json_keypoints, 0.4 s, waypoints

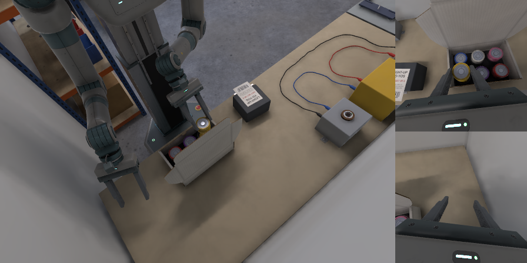R 466 -396 112, 52 -21 -83, -38 -93 0, 80. L 382 -26 115, 59 0 -81, 0 -100 0, 55. Base. Camera 818 -243 908, -45 19 -87, 60 79 -14
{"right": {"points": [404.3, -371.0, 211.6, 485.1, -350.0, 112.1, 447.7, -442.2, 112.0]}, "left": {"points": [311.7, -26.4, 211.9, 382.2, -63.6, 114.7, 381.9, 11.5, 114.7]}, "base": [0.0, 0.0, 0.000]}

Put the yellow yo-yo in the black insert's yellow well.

{"right": {"points": [406.1, -362.6, 219.4, 476.9, -347.2, 118.0, 460.1, -412.6, 118.9]}, "left": {"points": [310.8, -27.4, 186.2, 381.2, -62.0, 88.9, 380.9, 7.8, 88.9]}, "base": [0.0, 0.1, 0.000]}
